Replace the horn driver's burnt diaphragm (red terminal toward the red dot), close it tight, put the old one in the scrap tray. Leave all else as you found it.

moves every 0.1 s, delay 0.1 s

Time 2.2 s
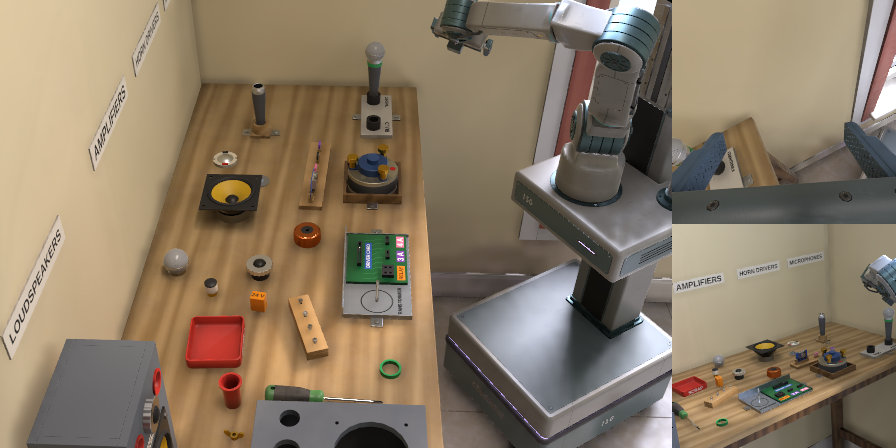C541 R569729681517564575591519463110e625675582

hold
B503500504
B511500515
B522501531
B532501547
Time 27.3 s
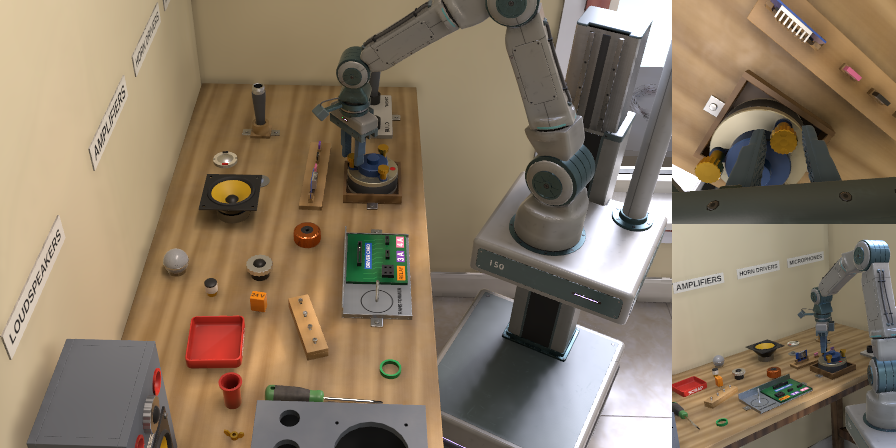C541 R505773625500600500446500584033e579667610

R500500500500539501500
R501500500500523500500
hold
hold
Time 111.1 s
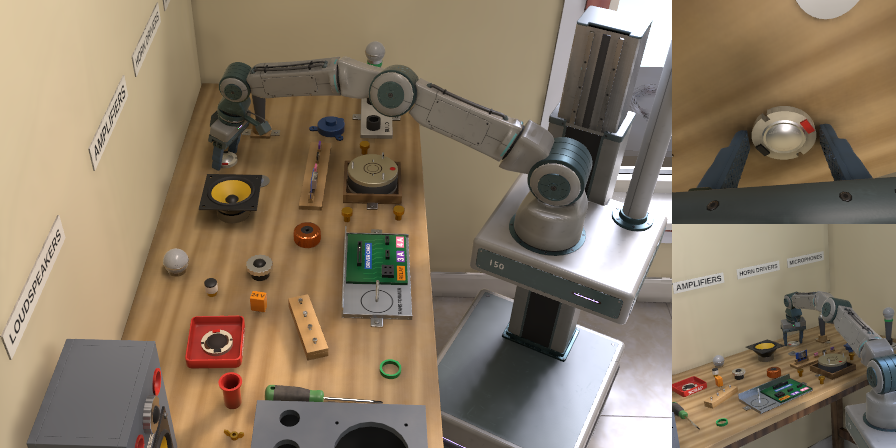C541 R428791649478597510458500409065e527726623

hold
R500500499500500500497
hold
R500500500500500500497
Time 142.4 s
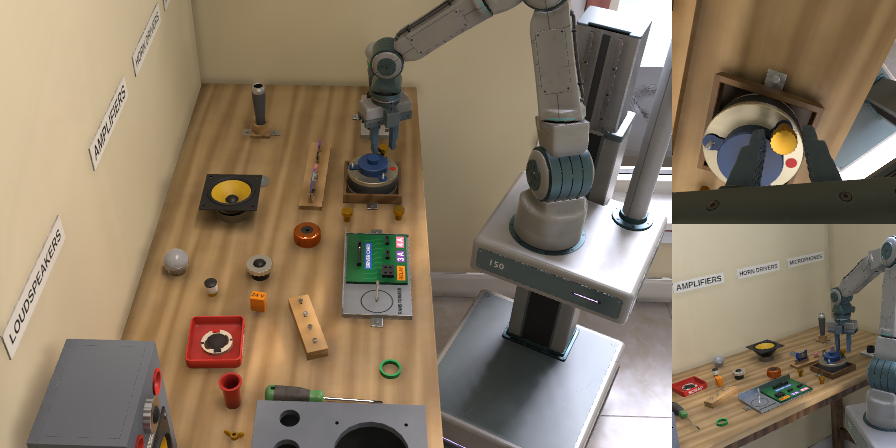C541 R523773634500600500590500543034e596667624

hold
R500500500500499500500
R500500500
R500500500500500500466
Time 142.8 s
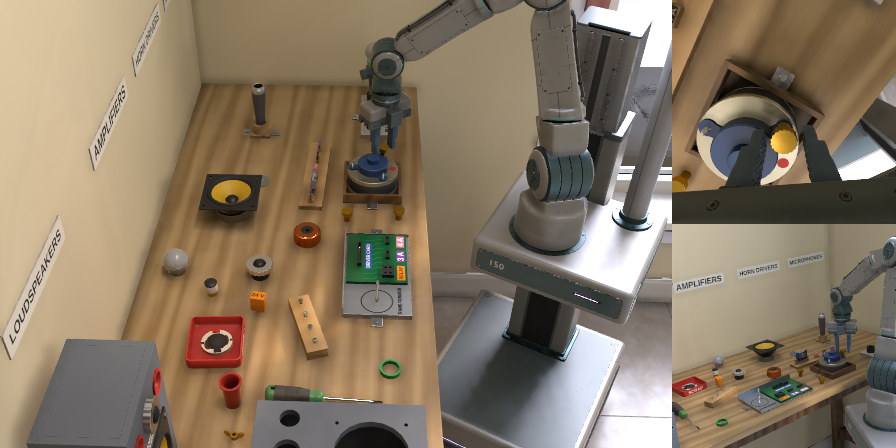C541 R523773634500600500583500555034e597667625

hold
hold
hold
R500500500500503500500
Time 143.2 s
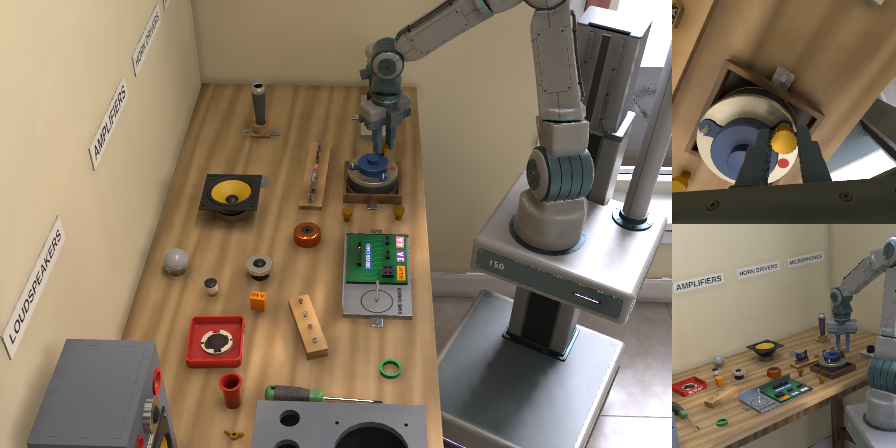C541 R523773634500600500583500555023e597667625

R500500500500515500500
R500500500500530500500e498498492
R500500500500543501500
R500500500500551501500
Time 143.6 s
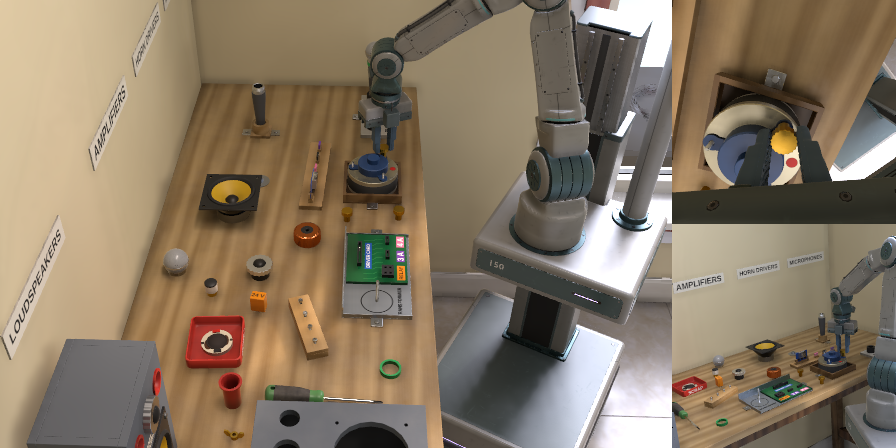C541 R523773634500600500596500528023e596667623

R500500500500554501500
R500500500500555501500
R500500500500555501500e497498491
R499500500500554501500
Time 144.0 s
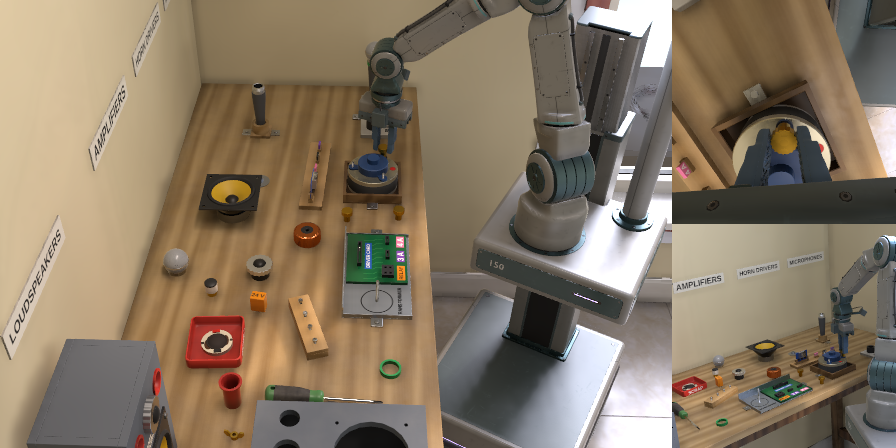C541 R523773634500600500588500452023e594665617

R499500500500554501500
R499500501500555501500
R499500501500555501500
R499500501500555501500
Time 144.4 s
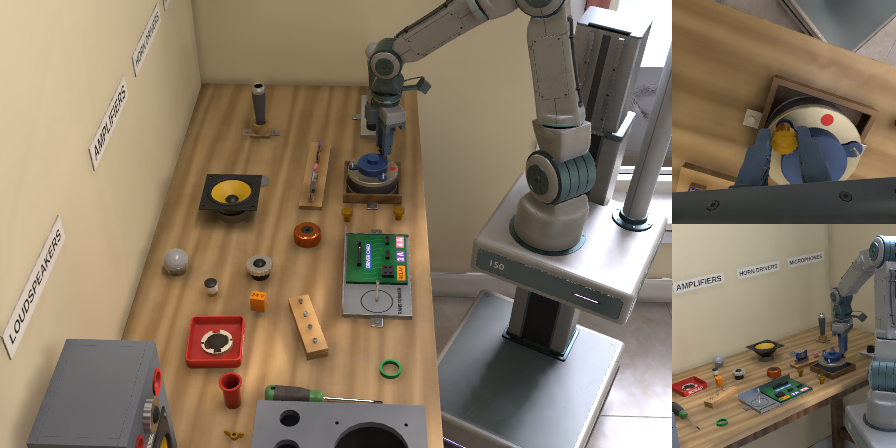C541 R523773634500600500527500404023e593664613

R499499501500555501500e498499496
R499499501500554501500
R499499501500554501500
R499499501500555501500
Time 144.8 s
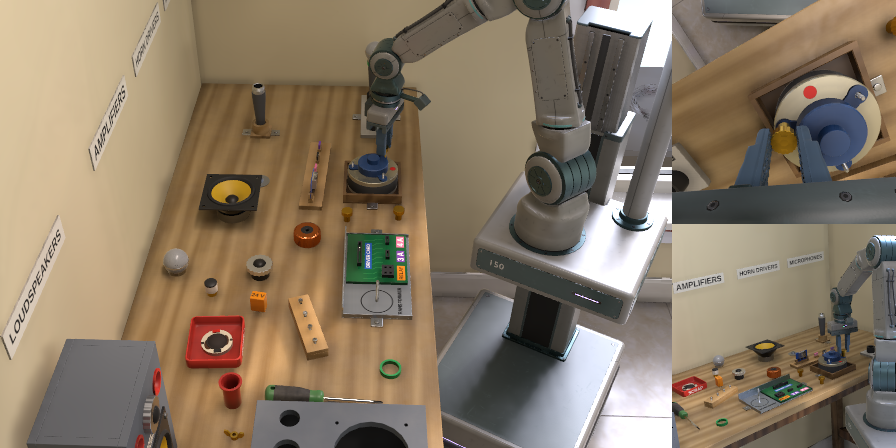C541 R523773634500600500451500413023e591664611

R499499502500555501500
R499499502500555501500
R499499502500555501500
R499499502500555501500e500500498
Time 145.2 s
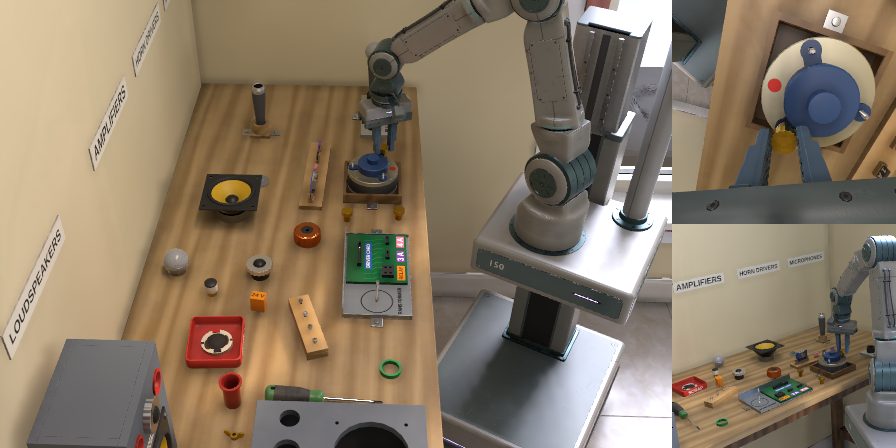C541 R523773634501600500403501475023e590663608

R499499502500555501500
R500499502500555501500
R500499502500555501500
R500499502501553501500
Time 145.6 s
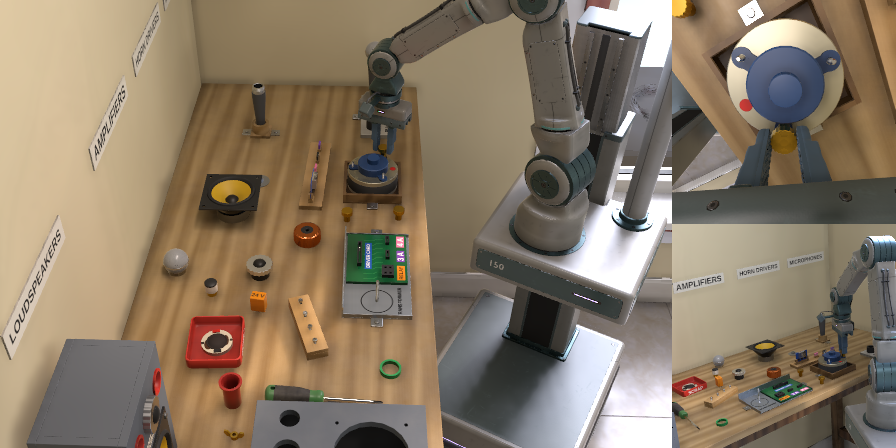C541 R523773634501600499414501552023e589664607

R500499502501547501500
R500499502501539501500
R500499502501524500500
hold
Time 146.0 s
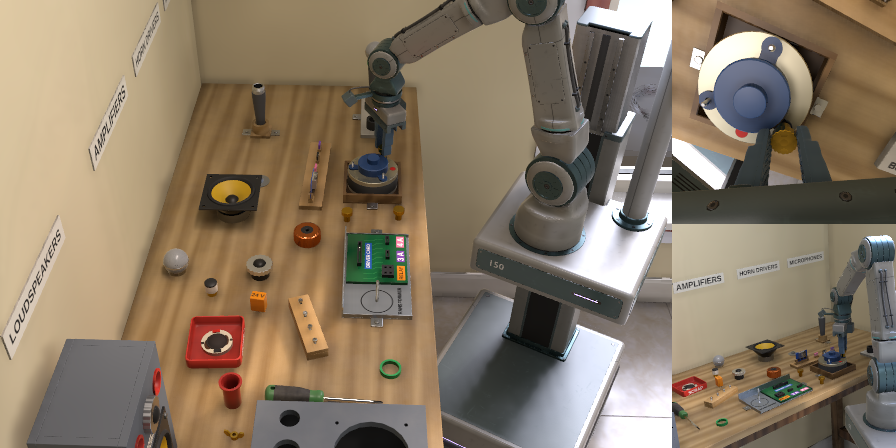C541 R523773634500600500461500592023e589663605

hold
hold
R501499502501499500510
hold
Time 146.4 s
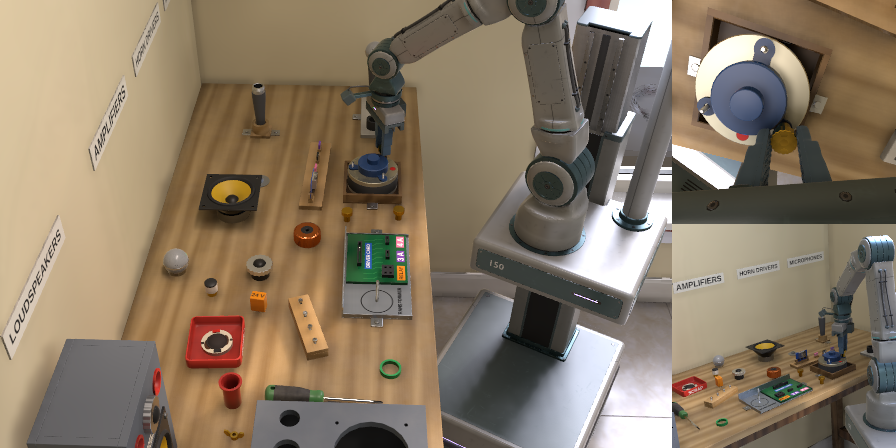C541 R523773634500600500465500594028e588663605

hold
R500500499500500500500
R500500499500492500500
R500500500500477500500e502500505
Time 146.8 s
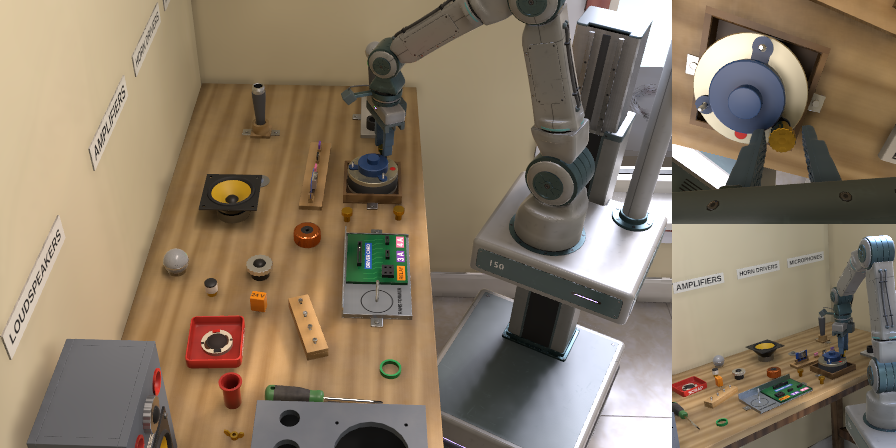C541 R523773634500600500464500593033e589663605

R500500500500462500500
R500500501500452500500
R500500500501447500500
R500500500501446500500
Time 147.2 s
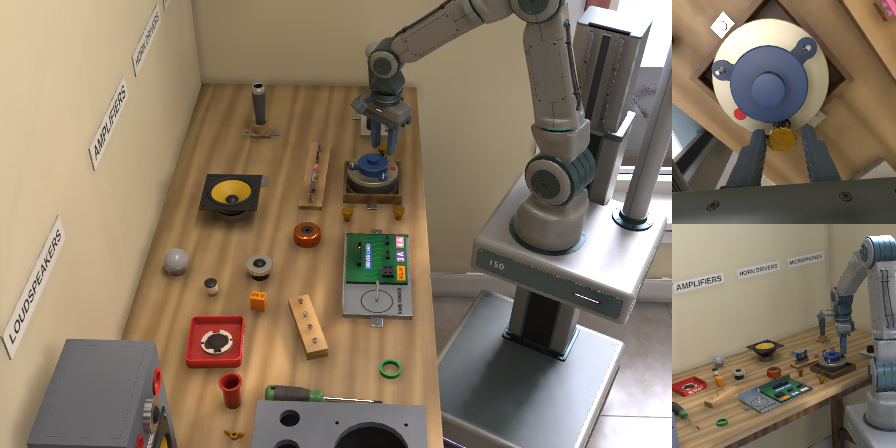C541 R523773634500600500419500558033e589663606

R500500500500446499500
R500500500500445499500e502501507
R500500500500445499500
R501500500500446500500
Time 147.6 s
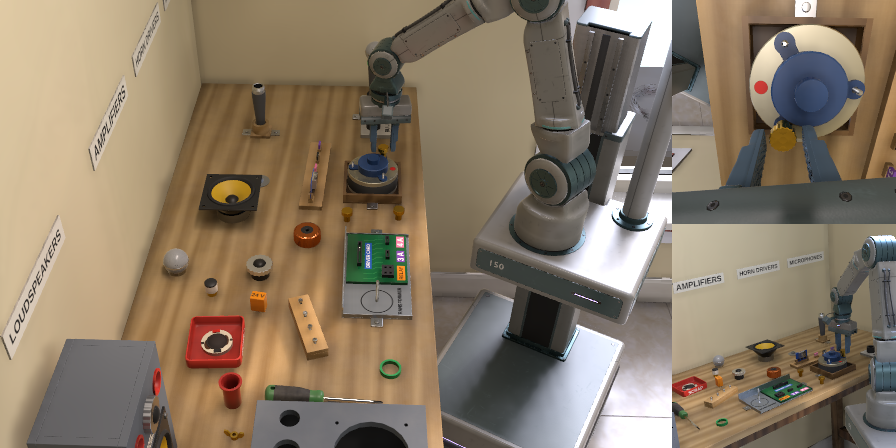C541 R523773634500600500402500483033e590663608

R500500499500445500500
R500500500501445500500e503501507
R500500500501445500500
R500501500500446499500
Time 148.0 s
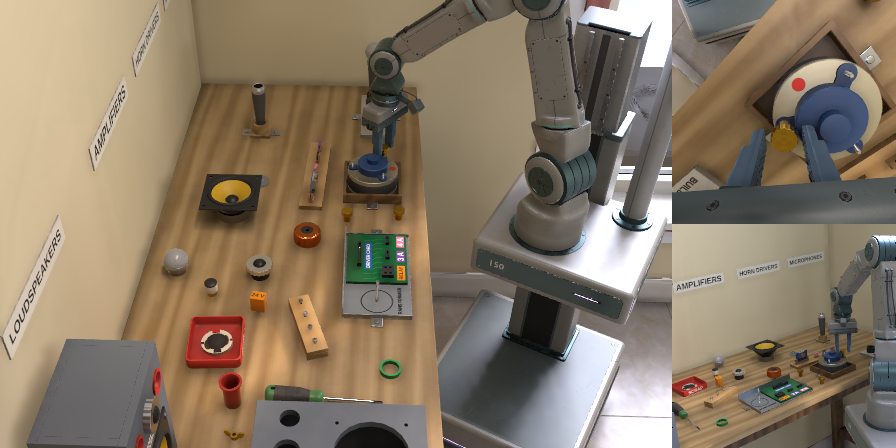C541 R523773634500600500444500417033e591664610

R500500499500446499500
R500500500501445500500
R500500500501445500500e504501508
R500500500500446500500
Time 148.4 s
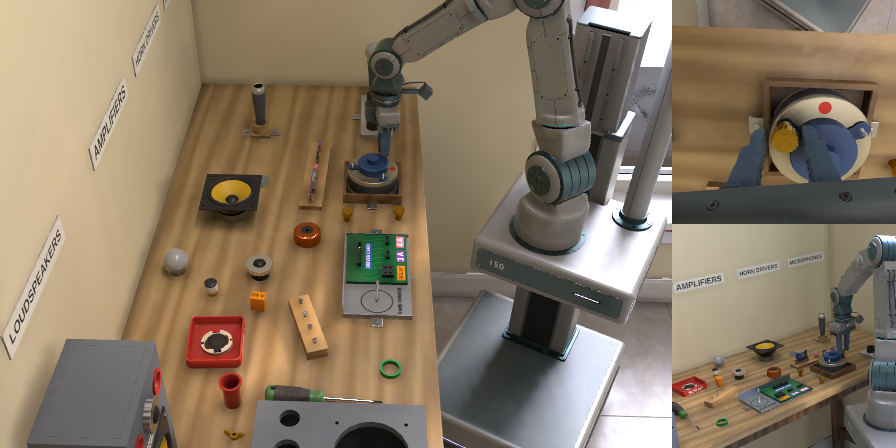C541 R523773634500600500519500402033e592664612

R500500501500446499500
R500500500500445500500
R500500499501445500500e504502510
R500500500501445500500
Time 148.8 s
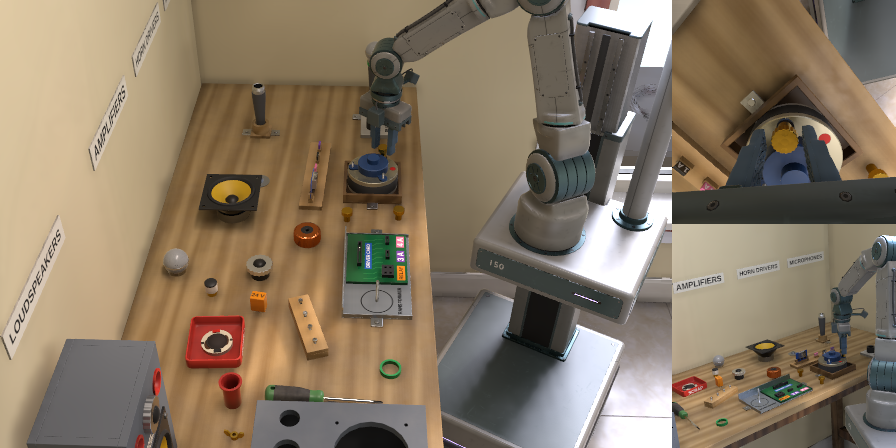C541 R523773634500600500584500445033e593665616

R500500500500445499500
R500500500500446499500
R500500500500450500500e506505515
R500500500500456500500
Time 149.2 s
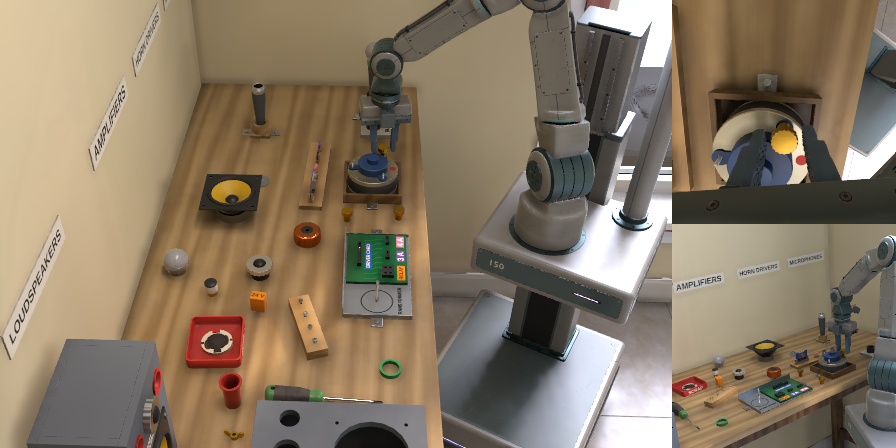C541 R523773634500600500598500521033e595666621

R500500500500468500500
R500500500500485500500
R500500499500496500500
hold
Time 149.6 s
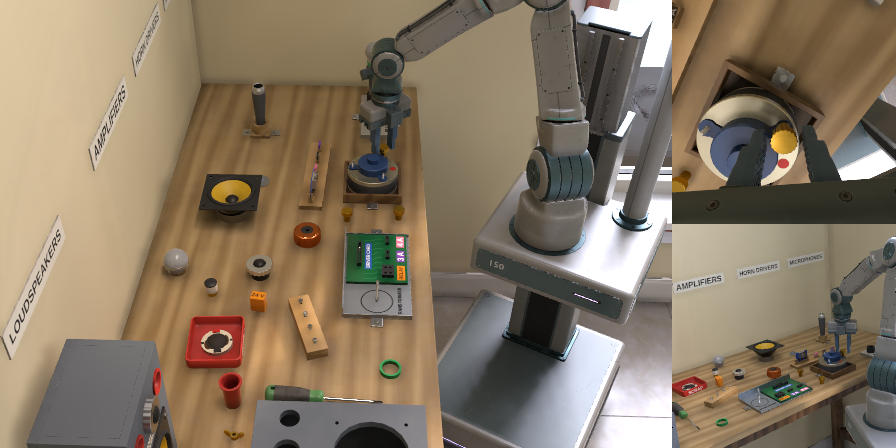C541 R523773634500600500583500555033e597667625

R500500500
R500500500500501500467
hold
hold
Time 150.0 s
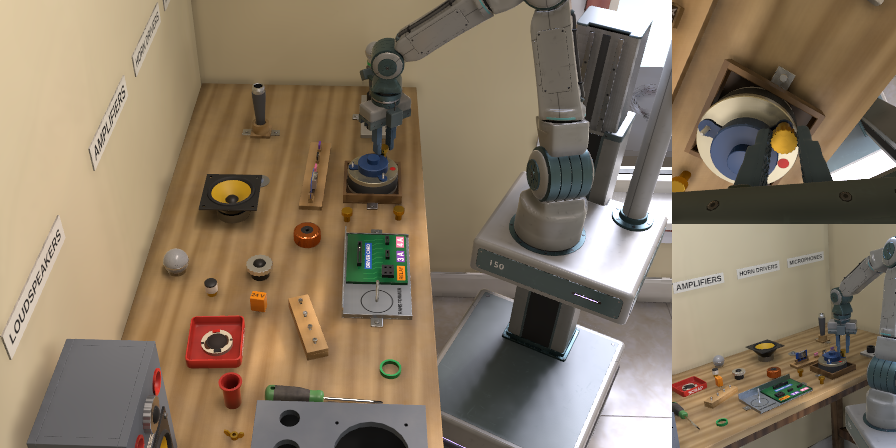C541 R523773634500600500584500555024e597667625

hold
R500500500500508500500
R500500500500521500500
R500500500500535500500
R500500500500546500500
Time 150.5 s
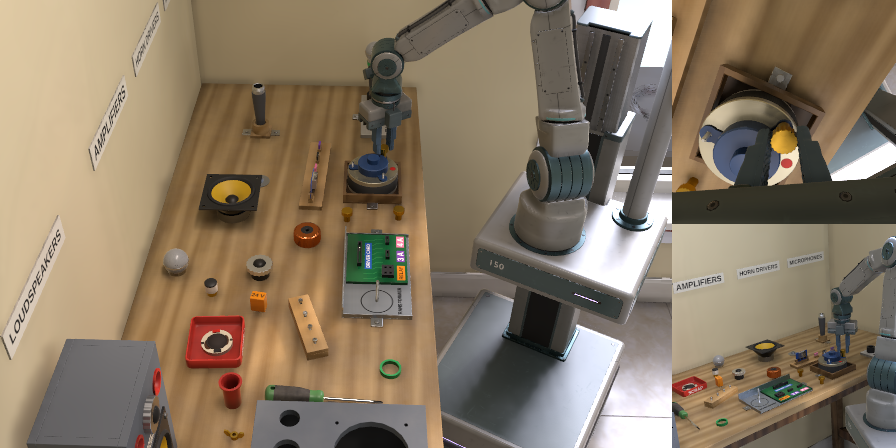C541 R523773634500600500590500543024e596667624

R500500500500551501500e496497488
R500500500500552501500
R500500500500553501500
R500500500500553501500
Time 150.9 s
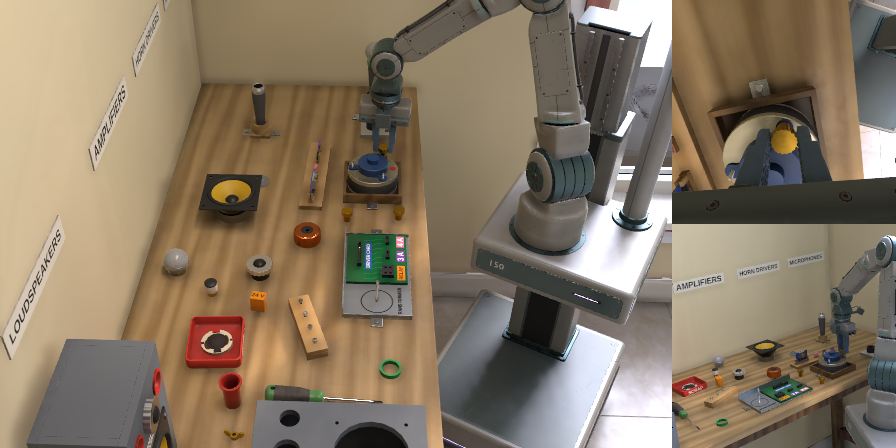C541 R523773634500600500597500474024e594665619

R500500500500553501500
R499500500500553501500
R499500501500553501500e498499494
R499500501500553501500
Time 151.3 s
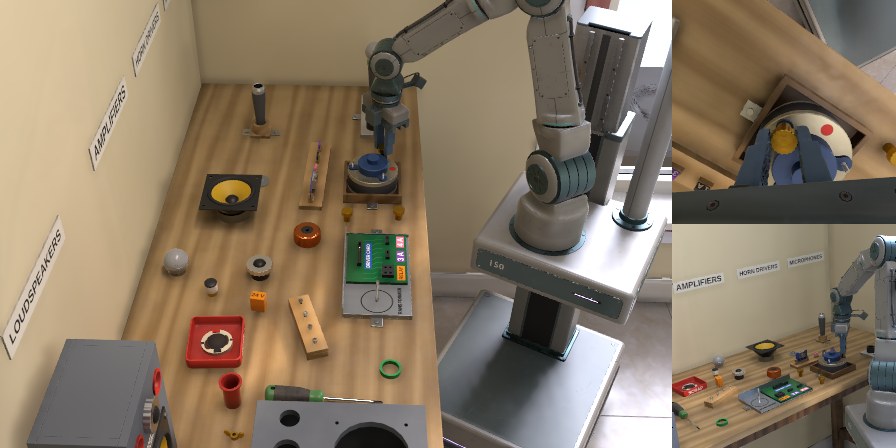C541 R523773634501600500551500414023e592664614

R499500501500553501500
R499500501500553501500
R499500501500553501500
R499500501500553501500e499499497
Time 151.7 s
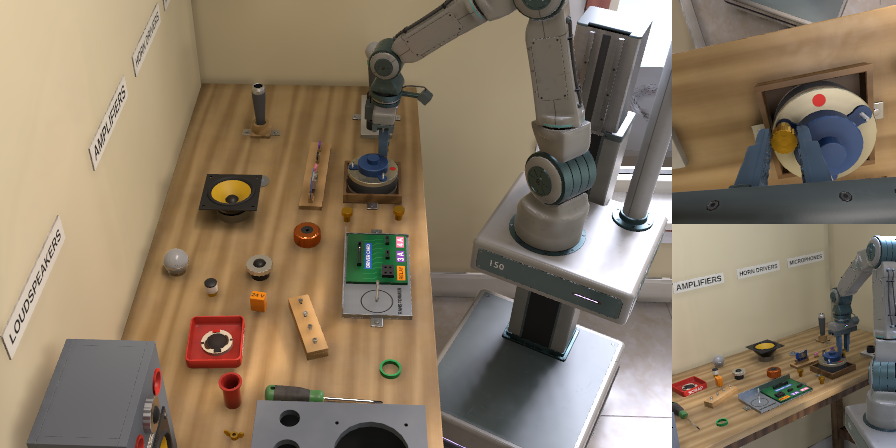C541 R523773634500600500477500403023e591664611

R499500501500553501500
R499500501500552501500
R499499501500552501500
R499499501500553501500
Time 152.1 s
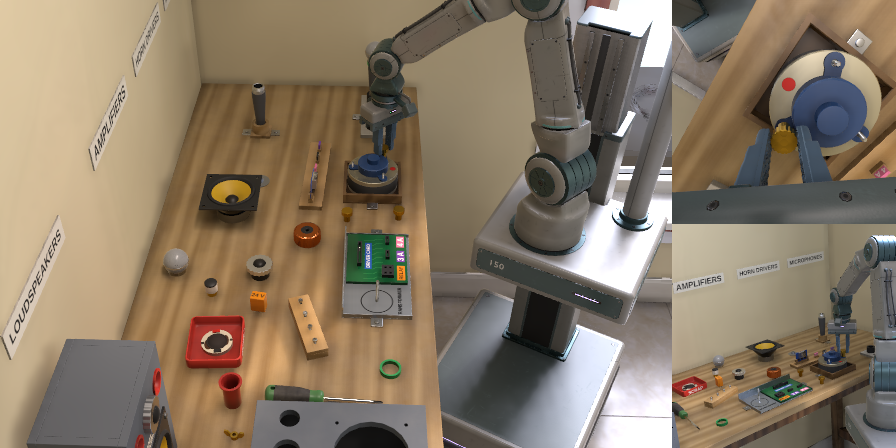C541 R523773634500600500416500446023e590664609

R500499501500553501500
R500499502500553501500
R500499502500553501500e501500499
R500499502500553501500
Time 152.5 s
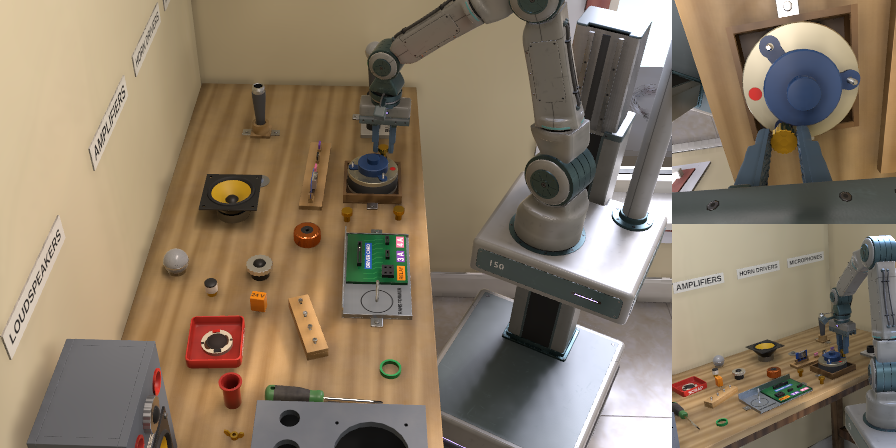C541 R523773634501600500402501520023e589663607

R500499501500550501500
R499499500500543501500
R499499500500531501500
hold
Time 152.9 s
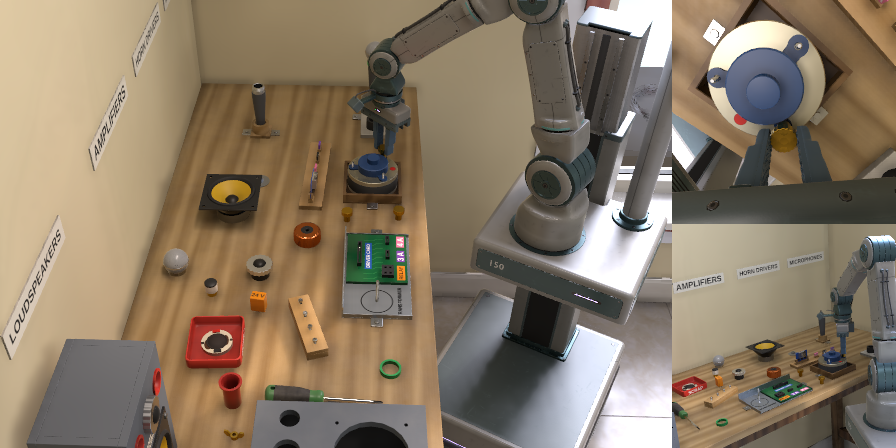C541 R523773634500600500438500578023e589663606

R500500501501505500500
hold
hold
hold
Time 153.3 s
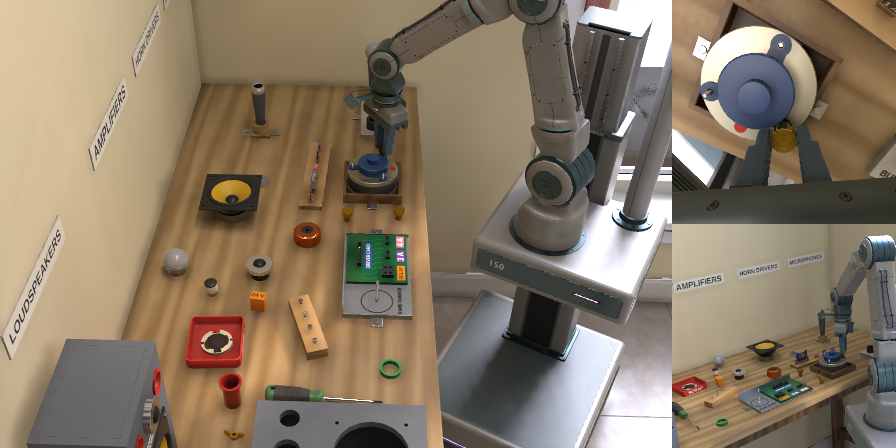C541 R523773634500600500448500585023e589663606

R499500501500506500500
R499500501500511500500
R499500501500513501500
R500500501501512501500
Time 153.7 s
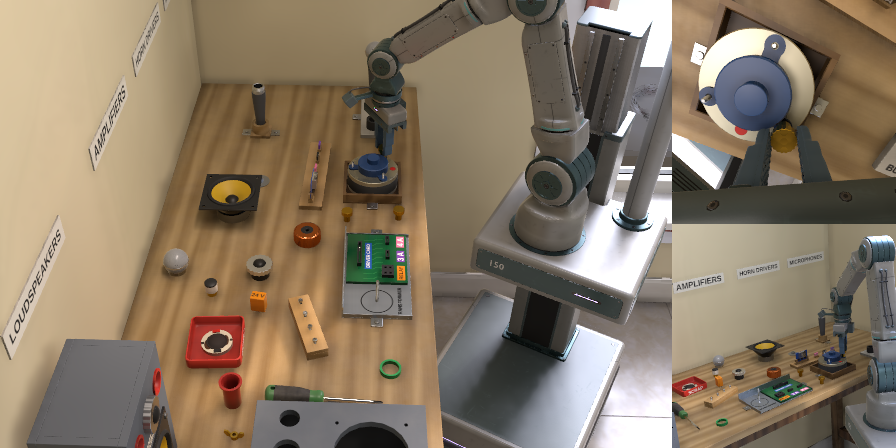C541 R523773634501600500456501590024e588664606

R500500501501508500500
hold
hold
R499500501500501501510
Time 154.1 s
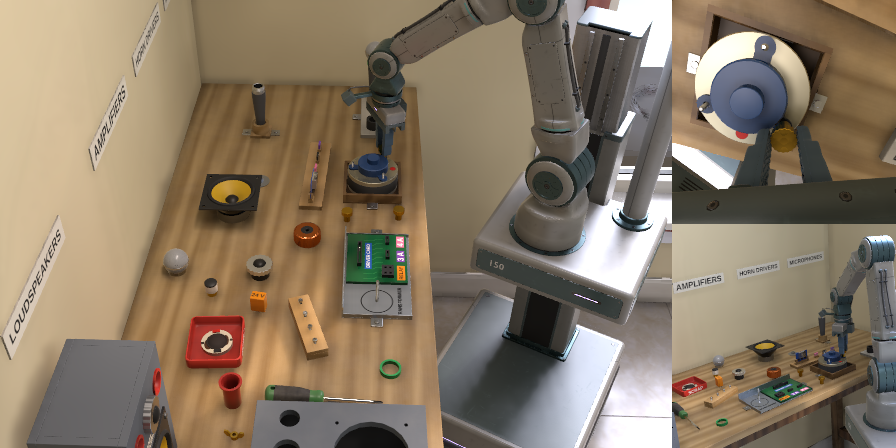C541 R523773634501600500464500593024e589663605

hold
hold
hold
R500499499
R500494499
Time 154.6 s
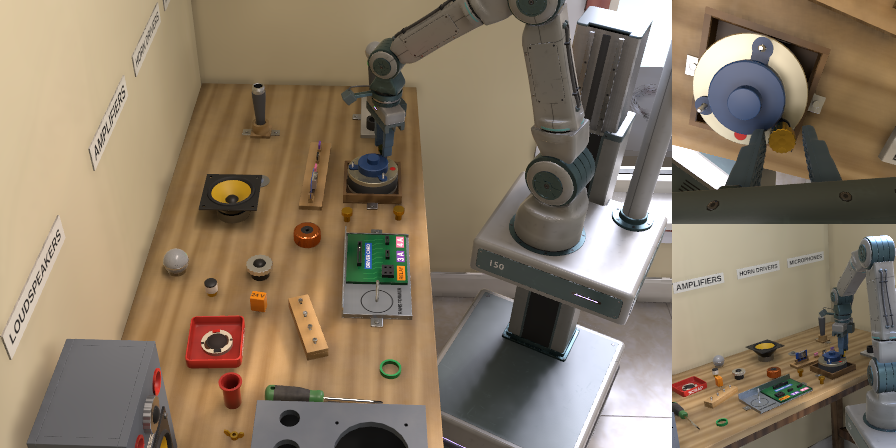C541 R523773634500600500465500594034e589663605

R501488499500497500500
R502483495500483500500
R502482489500468500500
R503488480501457499500
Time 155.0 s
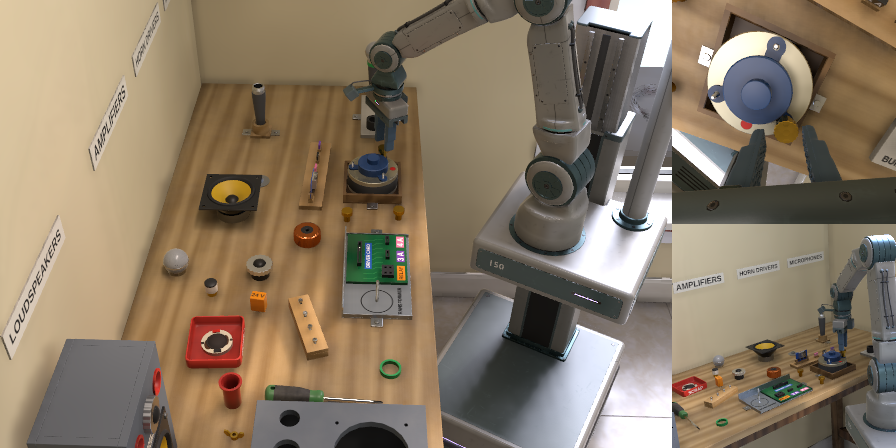C541 R523768633500600500450500587034e591662603

R505496474501451499500
R505500470500448500500
R506500470500448500500
R506500470500448499500
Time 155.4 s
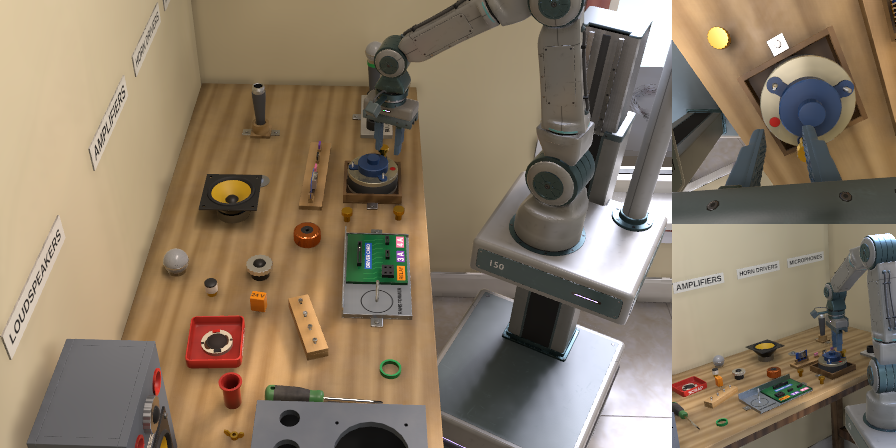C541 R525766622500600500405499533034e596661598

R506500470500448499500
R505500470500447500500
R505500471500448500500
R506501471500448499500
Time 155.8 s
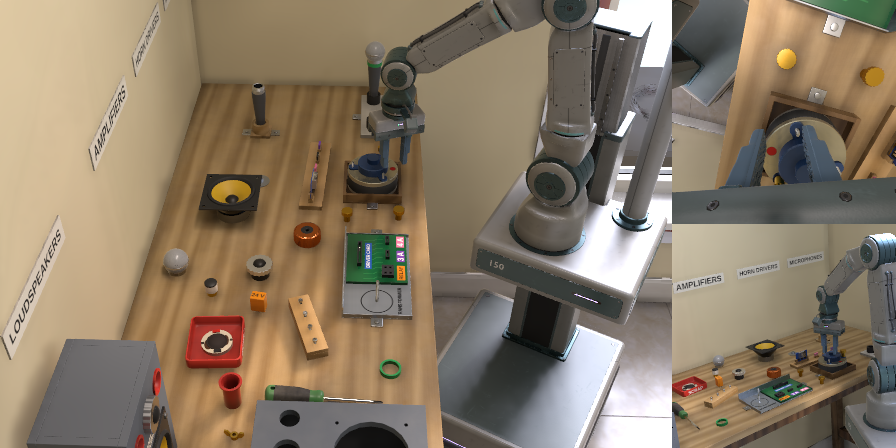C541 R528766609500600500409500458034e600660594

R505503472500448499500
R504508476500448500500
R503514481500448500500
R503521487500449500500
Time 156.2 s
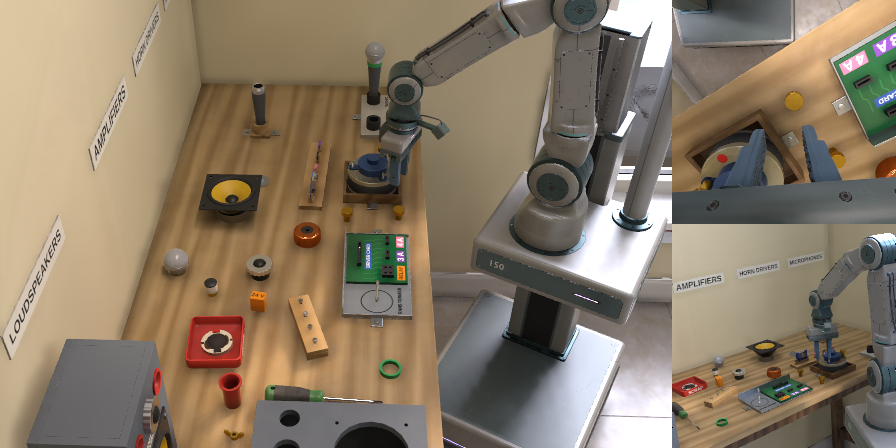C541 R530768599500600500463500407034e603660591

R502525491500452500500
R501522495500467500500e485502510
R500516498500485500500
R500508501500496500500
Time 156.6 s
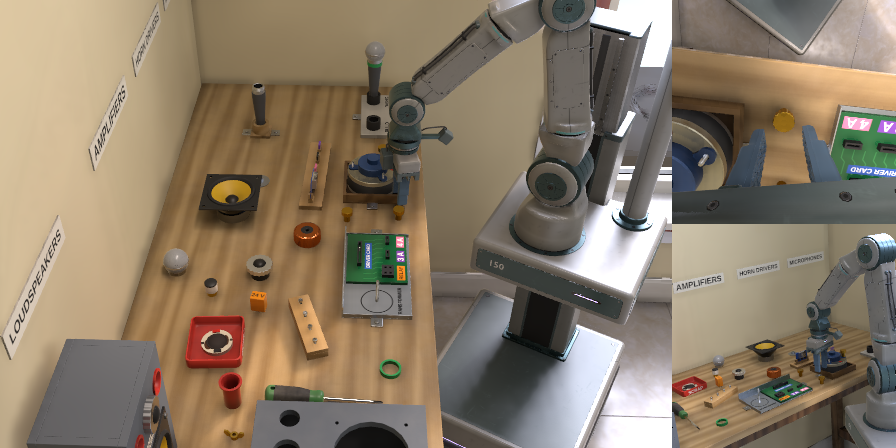C541 R531777595500600500519500402034e598660593

hold
hold
R500500500
R500501500500500500508
R501504500
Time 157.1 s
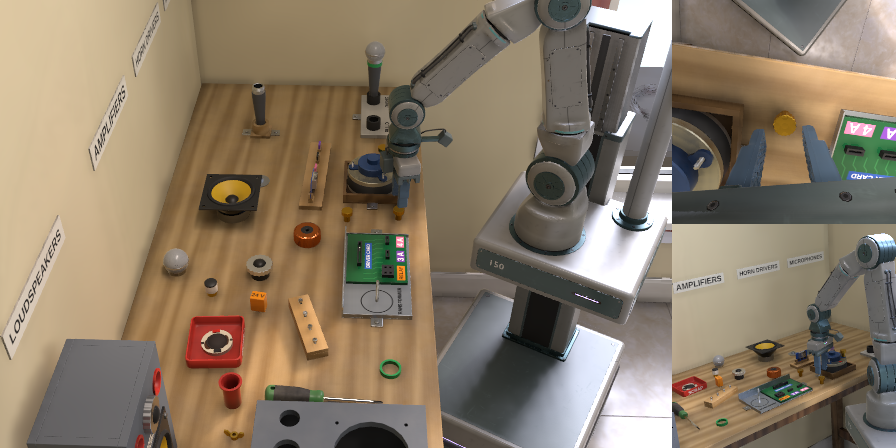C541 R531779595500600500521500402034e596661595

R501507500
R500513500
R500517500
R500516500
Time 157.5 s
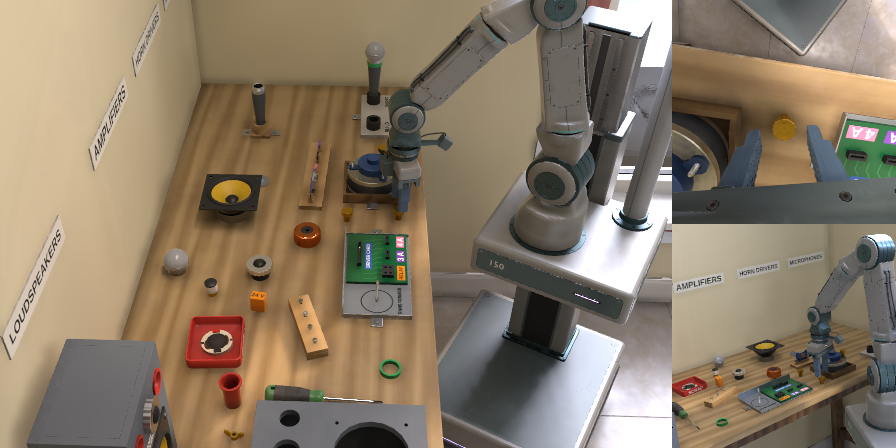C541 R531782595500600500521500402042e594661596

R500511500
R500505500
hold
hold
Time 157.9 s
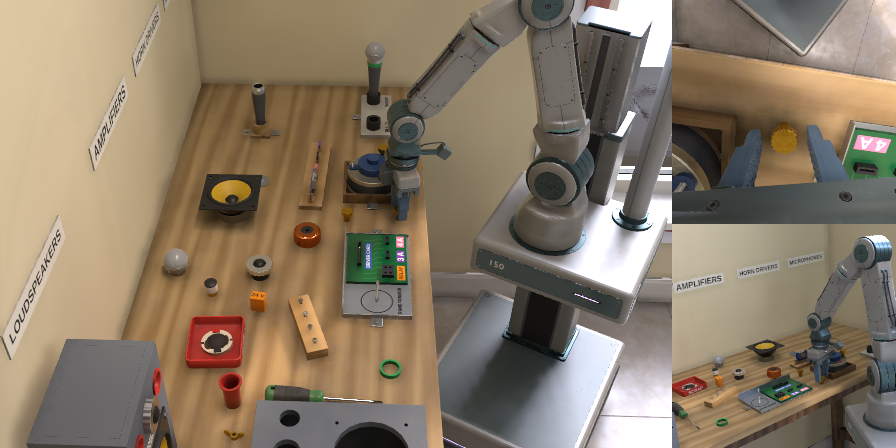C541 R531787595500600500521500402042e589662598

R500500500500500500460
R500500500500500500460
R500500500500500500460
hold
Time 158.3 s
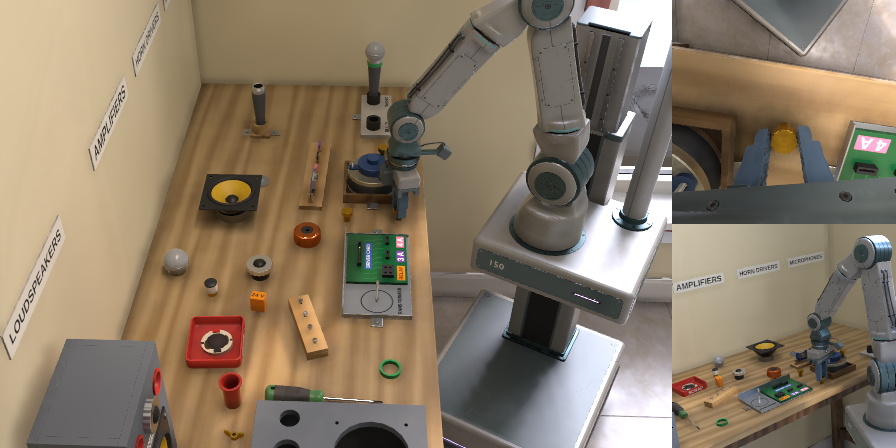C541 R531787595500600500521500402024e589662598

R500497500
R500490500500499500500
R499481501500488500500
R498472504500469500500
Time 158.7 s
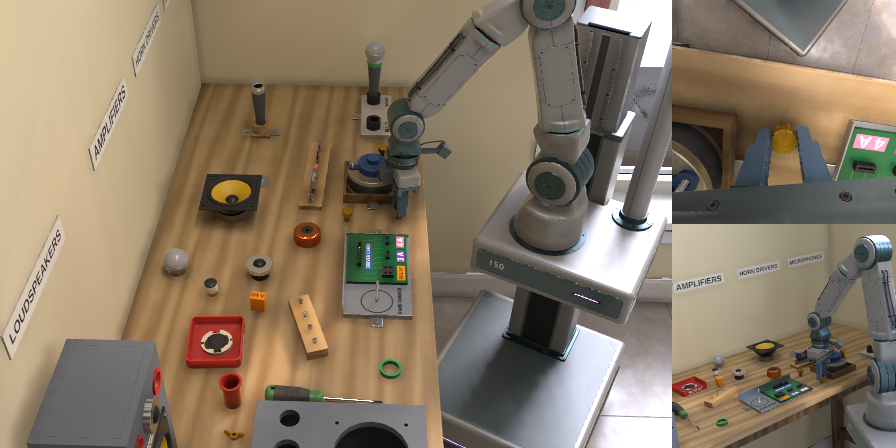C541 R531785595500600500522500402023e591662598

R498466506501455500500
R497464507501448500500
R496467509501445500500
R494473514500445499500
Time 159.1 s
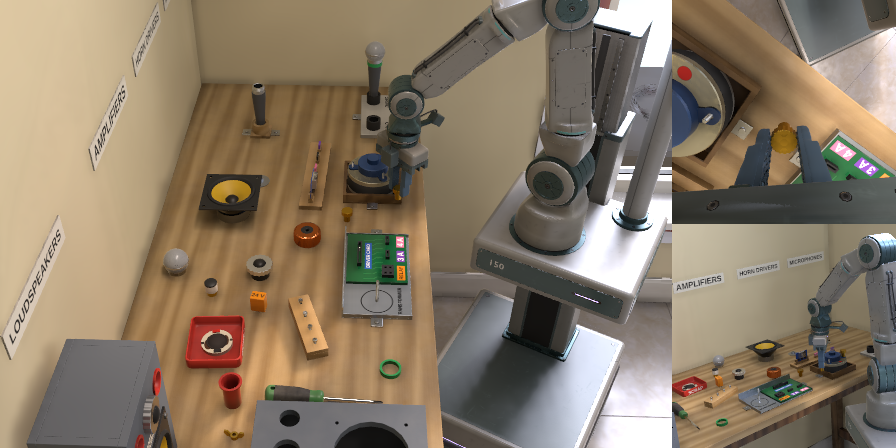C541 R530772597500600500571500430023e600660593

R492481519501445499500
R488489525501445500500
R487497528501445500500
R487504529500445500500
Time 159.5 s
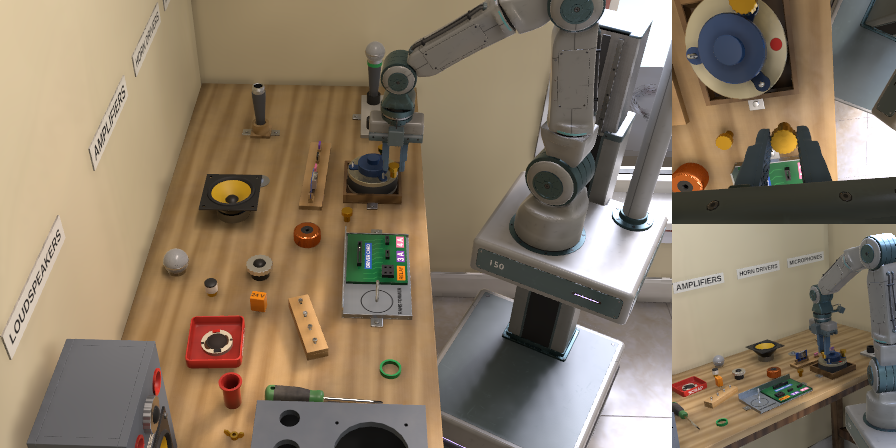C541 R526763605500600500600500502023e601660593

R491509522500455500500
R495513512501473500500
R499511503501488500500e494502509
R500506500
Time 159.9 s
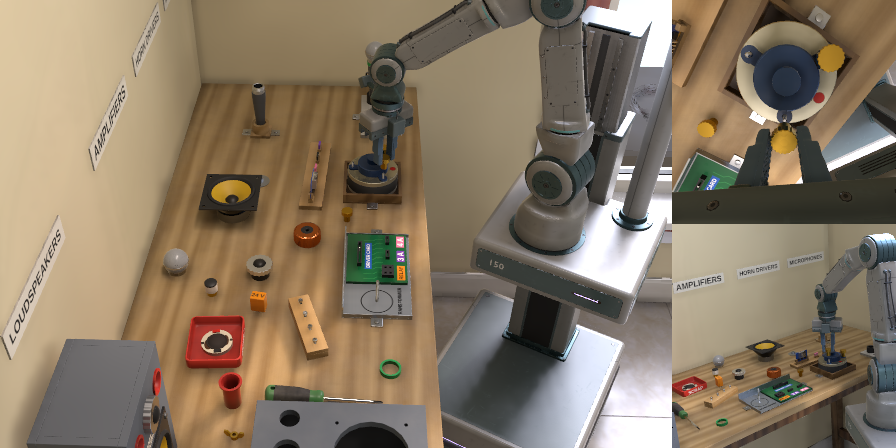C541 R522767614500600500580500560023e595661598

hold
hold
hold
R500502500
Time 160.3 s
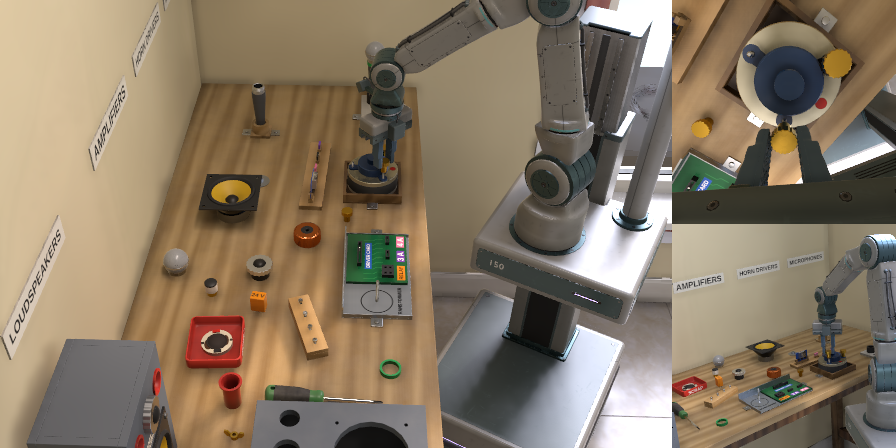C541 R522768614500600500578500562023e595661600

R500505500
R500508500
R500509500
R500508500
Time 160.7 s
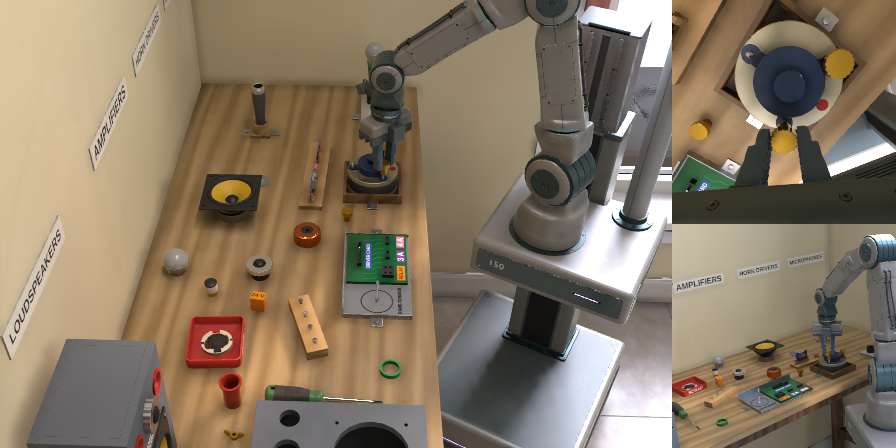C541 R522770614500600500578500562023e594662601

R500507500
hold
hold
hold
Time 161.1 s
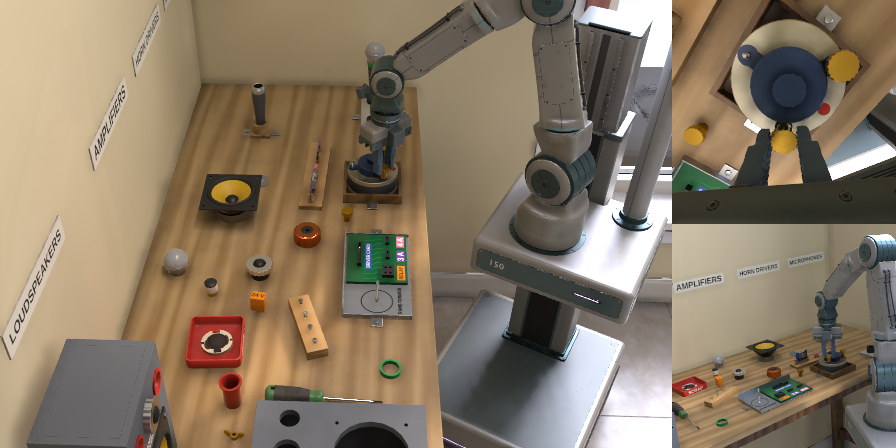C541 R522773614500600500578500562023e592662602

R500501499500502501500
R500501499500515501500
R500501499499530500500
R500501499499543500500
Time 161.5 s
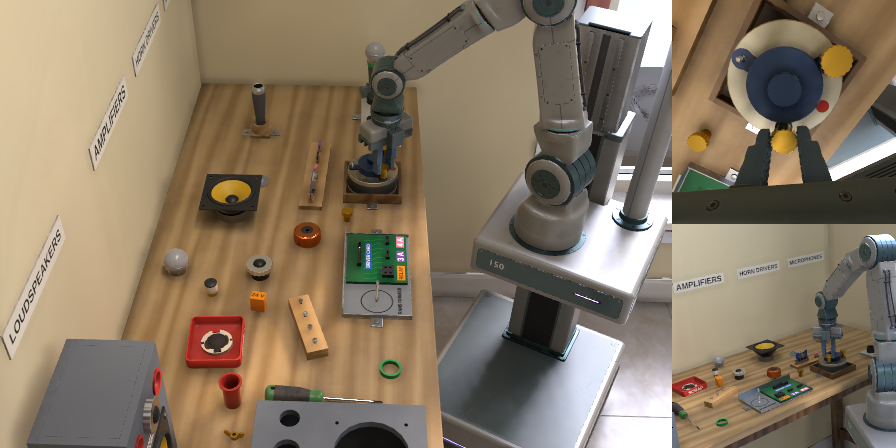C541 R522773614500600501586500550023e593662601

R499501499499551501500
R499501499499555501500
R499501499499556501500
R499501499499555501500
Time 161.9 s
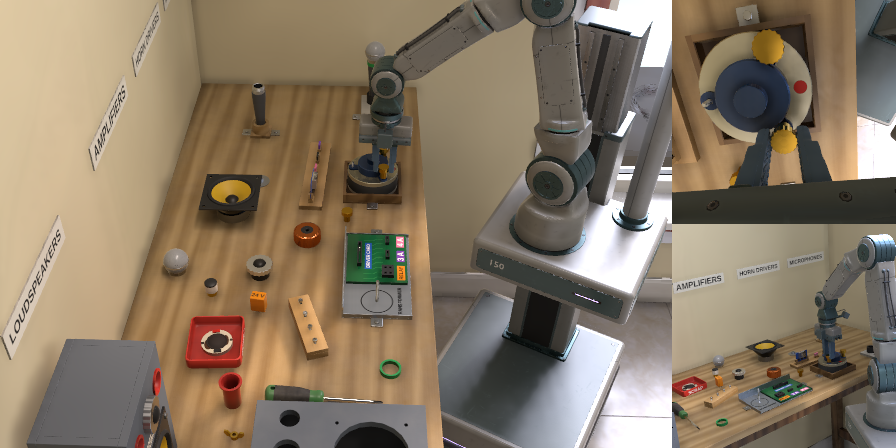C541 R523773614500600501598500480023e592662600

R499501499499555501500
R499501499499556501500
R499501499499556501500
R499501499500555501500
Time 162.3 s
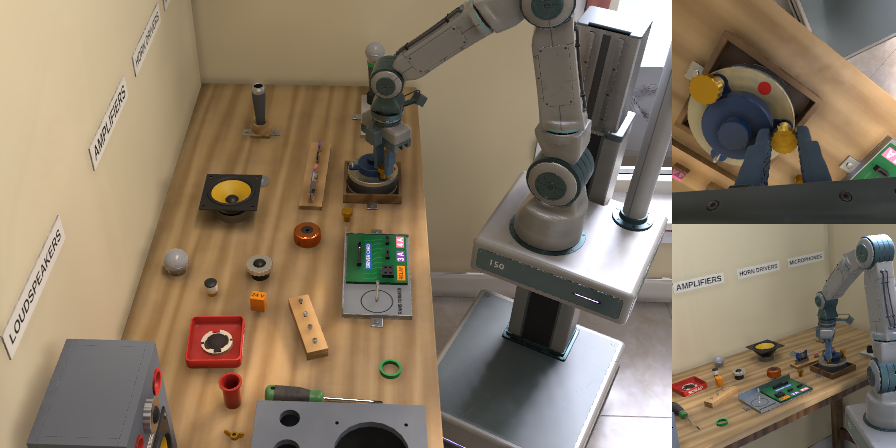C541 R523773614500600500554500416023e592662599

R498501499500555501500
R498501500499555501500
R498501500499556501500e500500502
R499501500499556501500
